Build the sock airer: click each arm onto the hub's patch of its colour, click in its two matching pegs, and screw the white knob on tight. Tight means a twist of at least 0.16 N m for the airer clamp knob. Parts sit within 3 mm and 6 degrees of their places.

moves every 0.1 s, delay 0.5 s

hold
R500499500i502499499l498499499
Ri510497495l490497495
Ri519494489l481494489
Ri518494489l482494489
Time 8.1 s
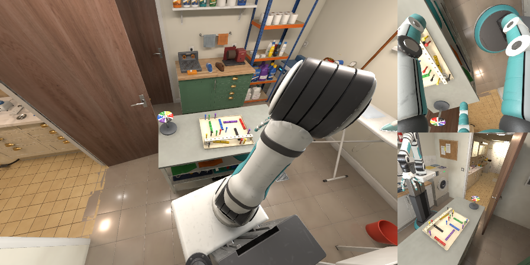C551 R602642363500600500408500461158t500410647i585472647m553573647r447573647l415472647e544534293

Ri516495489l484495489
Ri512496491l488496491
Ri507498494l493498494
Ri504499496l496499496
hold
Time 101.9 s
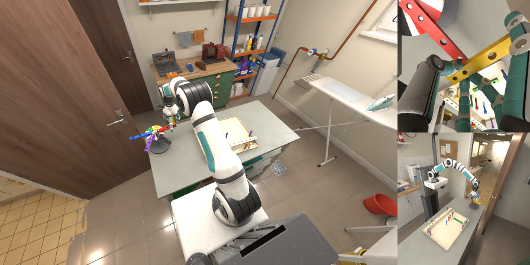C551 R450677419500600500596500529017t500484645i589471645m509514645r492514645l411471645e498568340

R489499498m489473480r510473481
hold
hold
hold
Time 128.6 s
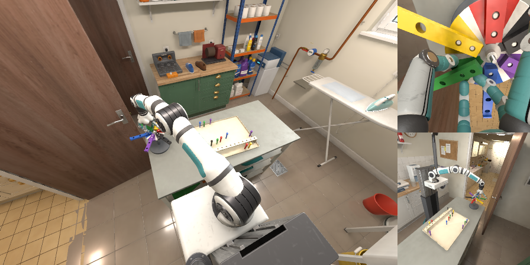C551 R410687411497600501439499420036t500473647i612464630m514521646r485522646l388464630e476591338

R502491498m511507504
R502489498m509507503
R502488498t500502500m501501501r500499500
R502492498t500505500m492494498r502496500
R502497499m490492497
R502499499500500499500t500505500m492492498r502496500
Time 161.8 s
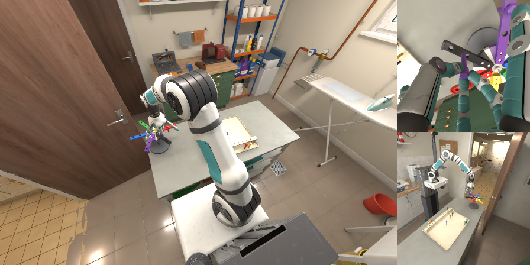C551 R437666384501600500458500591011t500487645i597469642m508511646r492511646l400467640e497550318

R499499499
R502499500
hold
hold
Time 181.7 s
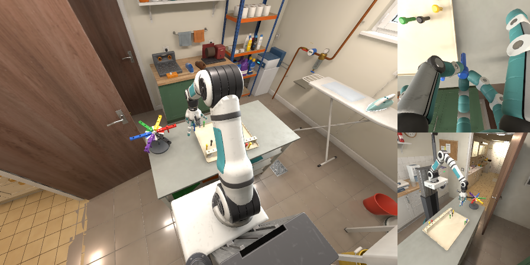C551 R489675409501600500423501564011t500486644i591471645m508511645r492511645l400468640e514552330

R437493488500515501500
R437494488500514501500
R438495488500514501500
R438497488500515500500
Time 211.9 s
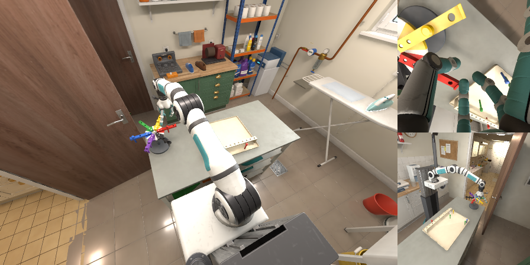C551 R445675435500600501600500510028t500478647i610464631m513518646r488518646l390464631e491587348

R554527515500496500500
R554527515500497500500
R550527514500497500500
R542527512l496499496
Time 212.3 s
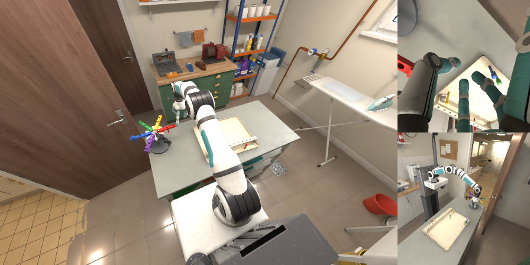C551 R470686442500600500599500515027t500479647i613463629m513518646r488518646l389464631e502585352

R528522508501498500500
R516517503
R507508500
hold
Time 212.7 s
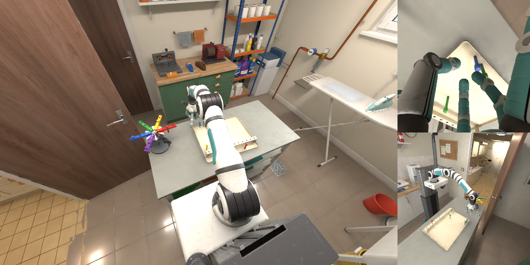C551 R493698449500600499598500519027t500478647i613463629m513518646r488518646l391464632e512592358

R500499499
hold
hold
hold
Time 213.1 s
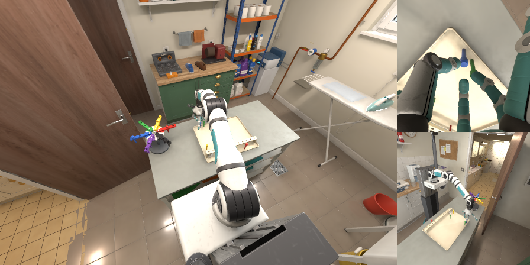C551 R503707452500600500598500522027t500479647i613463629m513518646r488518646l390464632e518600361

hold
R499498499
hold
R500499499
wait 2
R501508498
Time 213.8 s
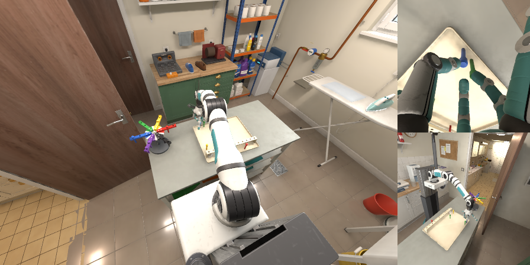C551 R503708452500600500598500522027t500479647i613463629m513518646r488518646l390464632e518600361

R502516497t500502500m499499500l497499497
R502518498t500505500m497496500r502497500
R501514500500500500500t500505500
R501508499t500505500m497496500r502497500
Rm498497500r502496500
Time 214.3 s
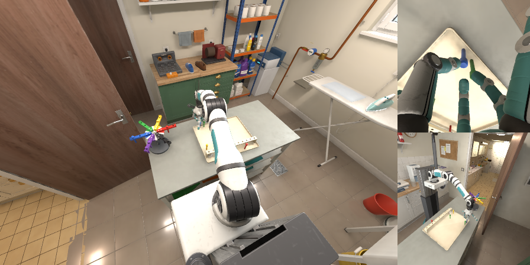C551 R503708452500600500598500522027t500479647i613463629m513518646r488518646l390464632e518600361

Rt500503498m499498499r501498499l497499497
R500499498t500509494i497501502m495493495r504494496l499500499
R500500499t500509495i493502506l504501503
R500498499t500510495m494492495r505493496l505502504
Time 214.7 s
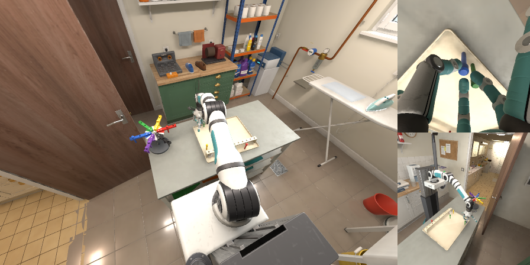C551 R504715452500600500598500522021t500482647i613463629m511515647r489516646l390464632e518605362

R501489499t500517490i494502505m491487491r509488492l504501503
R500478498t500523484i494502505m487482486r512484487l502500501
R494466495i494502505r512484487l501500500
R485459491500501500500i494502504m487482486
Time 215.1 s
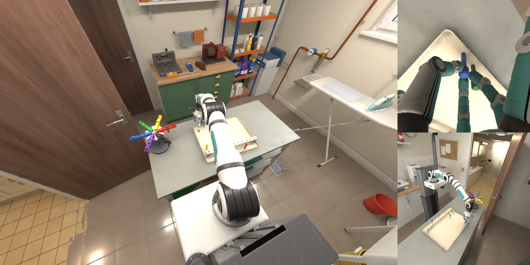C551 R504715452500600500598500522015t500486646i612463630m509513646r490513646l391464632e518606362

R473455484t500521485i495502503r512485488l498500499
R462456478500502500500i498501502
R456458475t500522484i496502503m487481485r513483487l497499498
R454461474499502500500t500522485i495502503m487482486r512484488
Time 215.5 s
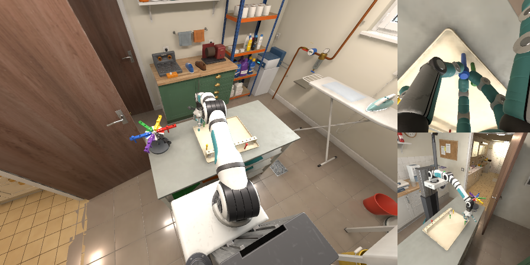C551 R504711452500600500598500522013t500487645i605466636m508512645r491512645l400467640e518602361

R453463473499503500500t500521485i498501501
R453465473t500521486
R452467472500502500500i499500500
R451470472500503500500i497501501r512485488
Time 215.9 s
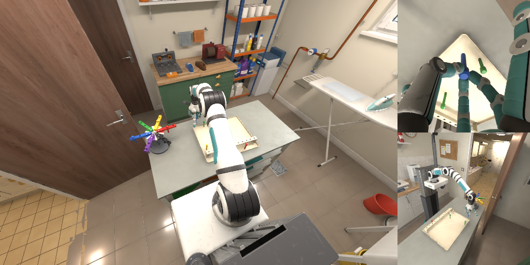C551 R492693446500600500598500520012t500488645i598468641m508512645r491512645l402468641e513586356

R449474471
R448477470499502501500i496501502
R447480470499503501500
R447485470500503500500
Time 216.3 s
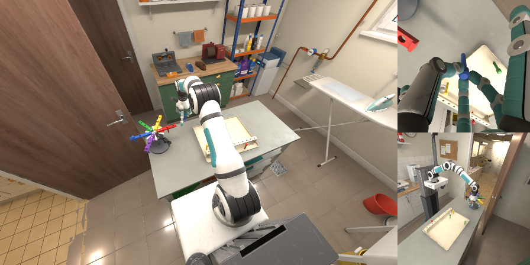C551 R472677435500600500599500517012t500488645i596469642m508512645r491512645l400468640e505574347

R446491469500503500500
R445494468
R445497469500502501500
R445500469500503501500
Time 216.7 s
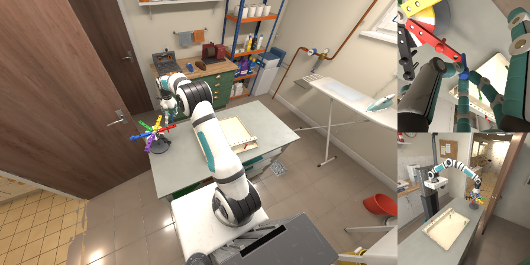C551 R449665423500600500599500513012t500488645i592470644m508512645r491512645l400467640e496568339

R449503470500503501500t500522484i499500500m486481485r513484487
R455504474500502500500
R469507482t500523483m485480484r514483486
R483509489500501501500
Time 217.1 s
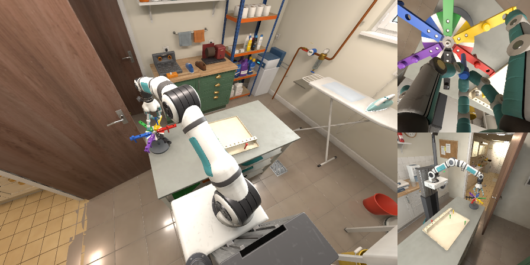C551 R424661409501600500600499509012t500488645i590471645m508512645r491512645l400467640e486570333

R494506495t500525481m484479482r515482484
Rt500525482
hold
hold
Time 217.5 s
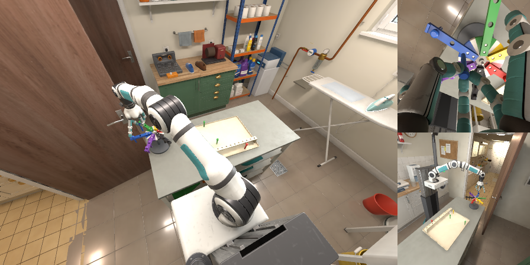C551 R401662397501600500600499505012t500488645i589471645m508512645r491512645l400467640e475578329

hold
hold
R502498499
R503498499
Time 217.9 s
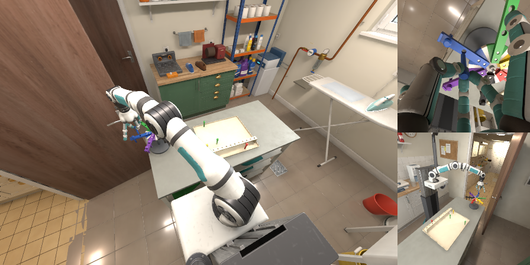C551 R396665394500600500600500505012t500488645i589471645m508512645r491512645l400467640e472581328

hold
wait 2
R501508499500500498500
R501517499501500497500
R500519500501500498500
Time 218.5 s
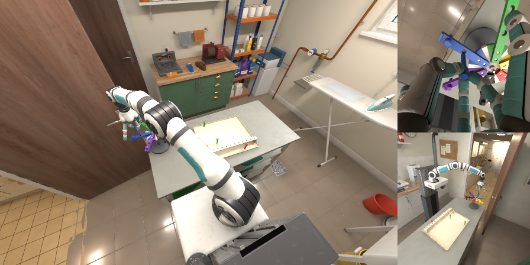C551 R396665394500600500600500505012t500488645i589471645m508512645r491512645l400467640e472581328

R501513499
R502505499
R502500499500500500500
R502499499
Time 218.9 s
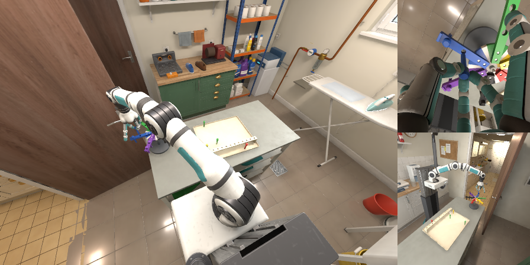C551 R396668394502600500600498505012t500488645i589471645m508512645r491512645l400467640e472582329

hold
R502500499
R502507499
R502515499
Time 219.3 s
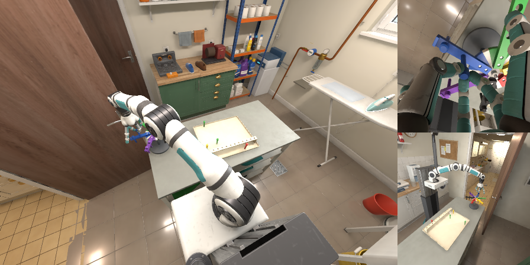C551 R396673394503600501600497505012t500488645i589471645m508512645r491512645l400467640e470585329

R501521499
R501522500
R502520499
R503515499
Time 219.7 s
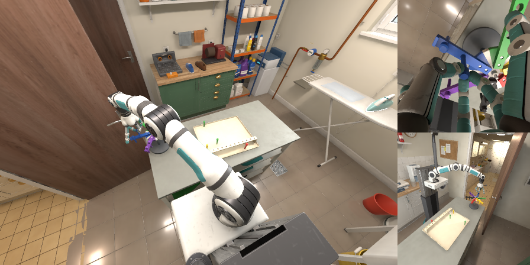C551 R396673394503600501600497504012t500488645i589471645m508512645r491512645l400467640e470585329

R503512499
R503510499
R503510499t500526479m482477478r518480482
Rt500529476m483476479r516478481
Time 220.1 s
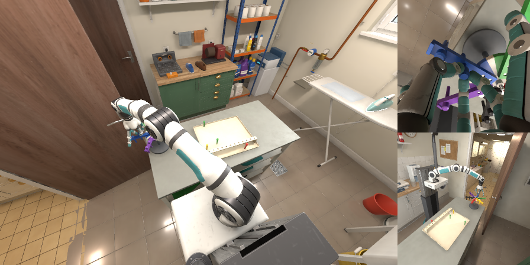C551 R396683394504600501600496504012t500488645i589471645m508512645r491512645l400467640e469589330

hold
hold
R503506499t500516490m491487491r509488492
R502503499t500499500m500499500r501500500
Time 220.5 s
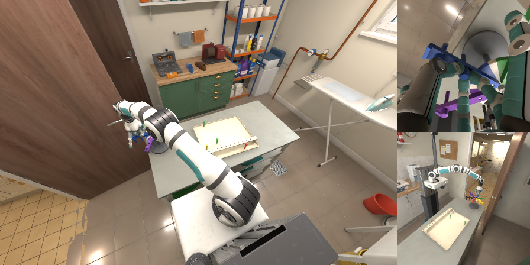C551 R396686395503600501600497504012t500488645i589471645m508512645r491512644l400467640e468591331

R502500499m500501500r500501500
R502498499
R501497499t500500499m500500499
R502495499t500500499m500500499r500501500
R504487499t500495500i502500499m503504500r498504500l499500499
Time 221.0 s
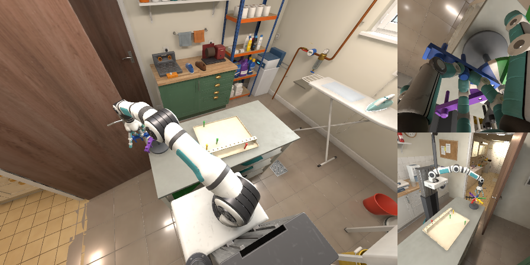C551 R396686395503600501600497505012t500488644i589471645m508512645r491512644l400467640e468591331

R509478499t500491501i512496494m505506500r496507500l493498495
R527475499500499500500t500491501i513496492m505505501r496506501
R546477499t500497501i513496492m501501501r499501501l492497493
R559483500500499500500t500501501i512496491r501498501l493498494
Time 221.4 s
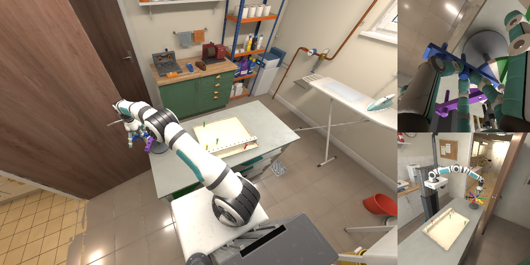C551 R396685394503600501600497504016t500486645i589471645m509514646r490514645l400467640e469591331

R564490500499498500500i510497492r501498501l494498494
R566497499499498500500i508497493l495499496
R567500499l497499497
R567502499500499500500
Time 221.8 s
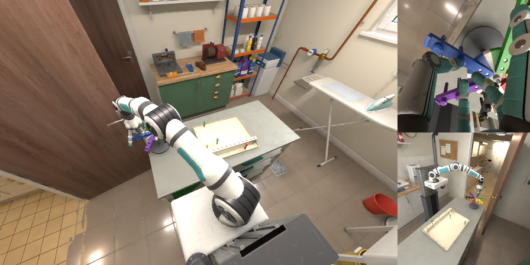C551 R402678394503600501600497505029t500478645i598468641m513518645r487519645l396466637e473582329

R567504500500498500500
R566507500500498500500
R566508499500498500500l498499498
R566509499
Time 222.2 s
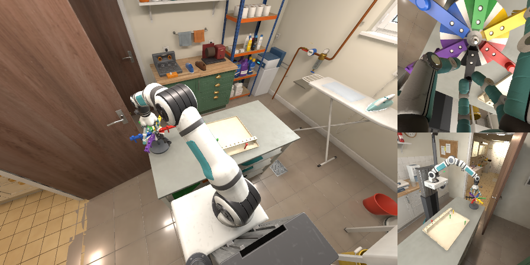C551 R427674394503600501600497508027t500479646i610464632m513518646r487518646l389464631e487563327

R566510499499499499500
R565512500499498499500l496499496
R565513500500498500500
R565513500500498500500
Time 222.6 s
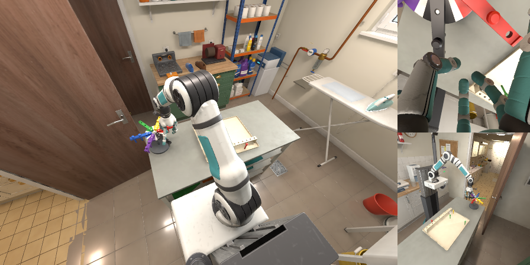C551 R456676394502600501600498510027t500479646i612463629m512517646r487518647l390464632e500553325

R565513499
R565514499500499500500
R565515499500498500500
R564515500
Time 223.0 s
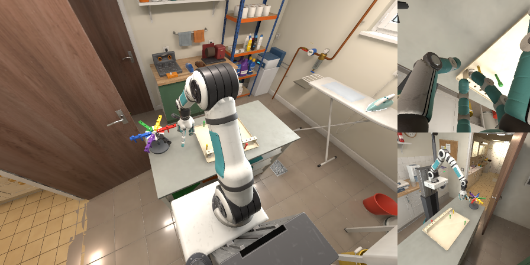C551 R484681394502600500599498512027t500479646i612463629m512517646r487518647l390464632e512549325

R564515499500499499500
R564514499500498499500
R564515499
R564515500500499500500
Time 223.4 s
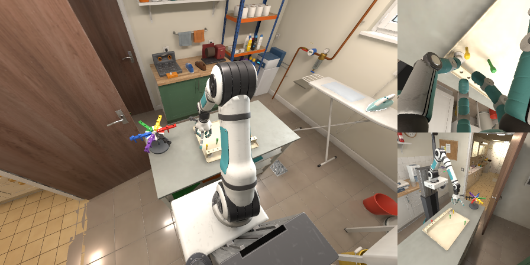C551 R512687394501600500599499515027t500479646i612463629m512517646r487518647l390464632e523548327

R564515500500498500500
R564514499
R563514499501499499500
R559514500501498499500
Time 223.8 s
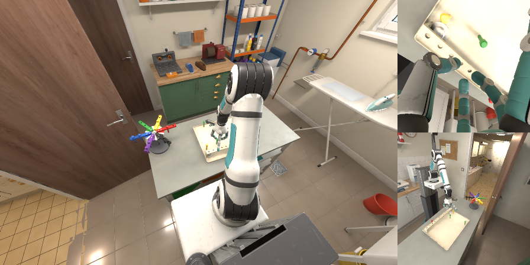C551 R540694394501600500598500517027t500479646i612463629m512517646r487518647l390464632e536551331

R553512500
R540509499500499500500
R525505498
R512502499
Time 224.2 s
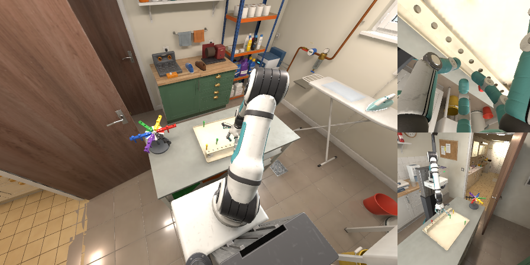C551 R568701394500600499598500520027t500479646i612463629m512517646r487518647l390464632e550557335

hold
hold
hold
hold
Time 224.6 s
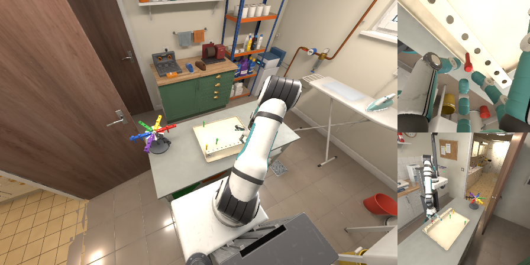C551 R591707394499600500598501522027t500479646i612463629m512517646r487518647l390464632e562564337

hold
R498499498
R497499498
hold
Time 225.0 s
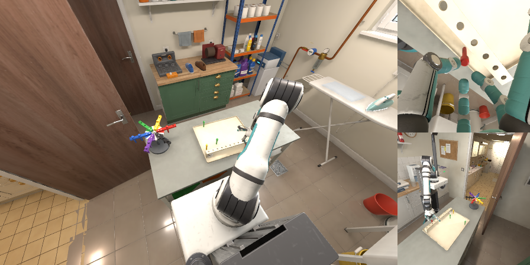C551 R594708394500600500598500522027t500479646i612463629m512517646r487518647l390464632e564565338

hold
hold
R500507501
R501516502t500501500m500499500r501499500l498499497
R500519501t500504500m498497500r503496500
